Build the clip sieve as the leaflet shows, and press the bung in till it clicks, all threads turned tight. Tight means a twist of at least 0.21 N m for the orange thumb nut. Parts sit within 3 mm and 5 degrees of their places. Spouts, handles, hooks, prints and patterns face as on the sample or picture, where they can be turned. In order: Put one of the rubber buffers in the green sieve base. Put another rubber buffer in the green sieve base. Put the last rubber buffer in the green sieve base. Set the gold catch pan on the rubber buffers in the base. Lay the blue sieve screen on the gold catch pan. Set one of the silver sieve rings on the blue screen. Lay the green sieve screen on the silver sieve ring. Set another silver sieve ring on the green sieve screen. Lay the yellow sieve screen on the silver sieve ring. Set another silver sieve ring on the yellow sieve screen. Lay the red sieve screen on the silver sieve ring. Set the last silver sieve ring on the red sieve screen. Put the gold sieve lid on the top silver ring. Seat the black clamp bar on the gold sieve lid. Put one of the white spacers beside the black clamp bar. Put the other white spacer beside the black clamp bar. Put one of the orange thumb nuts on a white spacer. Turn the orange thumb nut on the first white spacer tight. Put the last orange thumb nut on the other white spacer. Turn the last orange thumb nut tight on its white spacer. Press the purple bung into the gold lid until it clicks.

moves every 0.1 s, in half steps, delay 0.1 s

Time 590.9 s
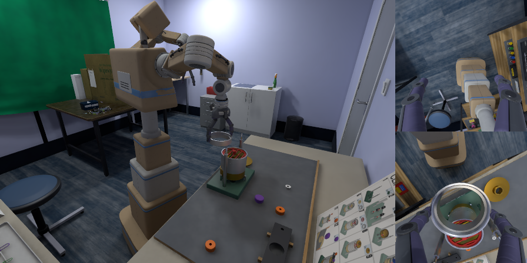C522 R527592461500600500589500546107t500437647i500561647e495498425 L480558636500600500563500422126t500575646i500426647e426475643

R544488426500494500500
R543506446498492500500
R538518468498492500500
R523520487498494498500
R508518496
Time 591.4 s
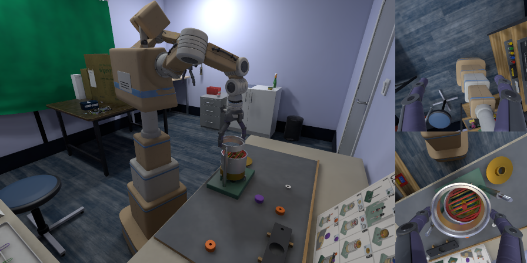C522 R538592446499600501587500550107t500437647i500561647e495497425 L480558636500600500563500422126t500575646i500426647e426475643

R498510500
hold
hold
hold
hold
hold
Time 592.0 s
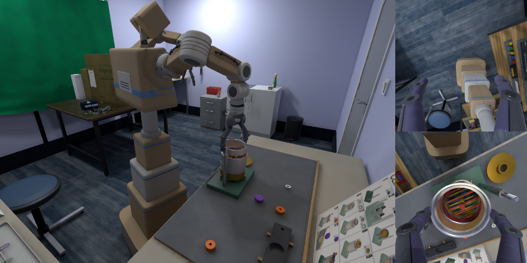C522 R539595446500600500586500551107t500437647i500561647e497499425 L480558636500600500563500422126t500575646i500426647e426475643

R498496502
hold
R498496500
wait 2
R498506502
R500514502
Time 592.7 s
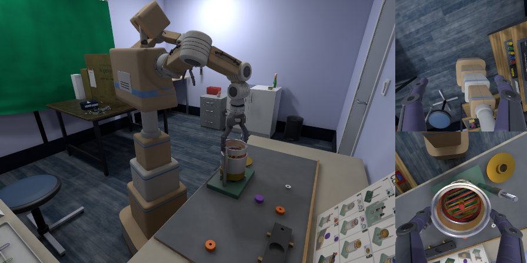C522 R540596446500600500586500551107t500437647i500561647e498499425 L480558636500600500563500422126t500575646i500426647e426475643

R500516502
R498512502
hold
R496498500
hold
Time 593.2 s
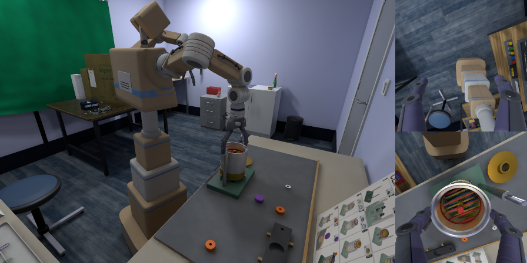C522 R540599446500600500586500551107t500437647i500561647e499500426 L480558636500600500563500422126t500575646i500426647e426475643

hold
R498494500t500511502i500483502
R498490500t500504501i500494501
R496478500t500499500i500501500
R496468500t500497500i500503500
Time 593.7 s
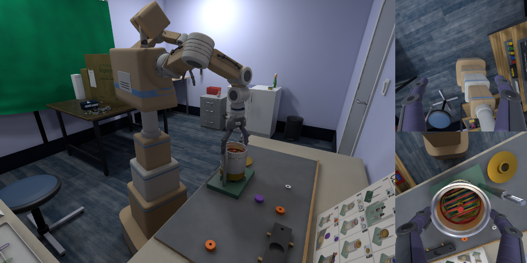C522 R540598446500600500586500551109t500436647i500561647e499500426 L480558636500600500563500422126t500575646i500426647e426475643

R496476500t500495500i500505500
Rt500489499i500511500
Rt500492500
Rt500496500
hold
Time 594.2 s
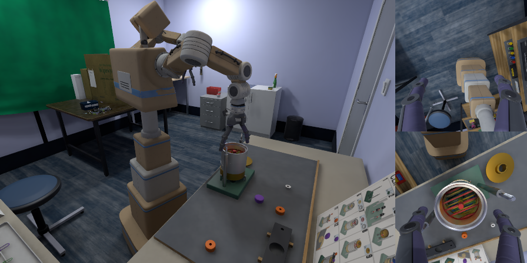C522 R540595446500600500586500551126t500425646i500574647e498499425 L480558636500600500563500422126t500575646i500426647e426475643

R498494502t500506500i500494500
R505478510500502500500t500512500i500488500
R515464519500506500500t500511499
R528460537500510500500t500509499i500490499e533494516
R537466554500514500500t500507500i500490500e549502523
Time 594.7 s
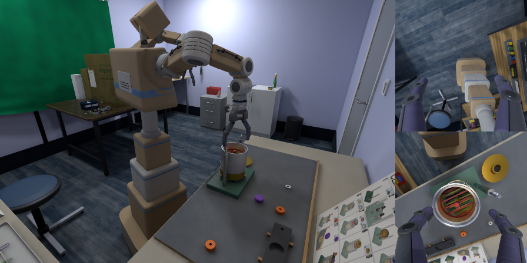C522 R544589451500600500588500547106t500438646i500561647e501498427 L480558636500600500563500422126t500575646i500426647e426475643

R534490566500514500500t500506500i500489500
R528514575500512500500t500505500i500489500
R520540573t500506500i500489500
R513560565t500507500i500489500
R509572552502494498500t500508500i500489500
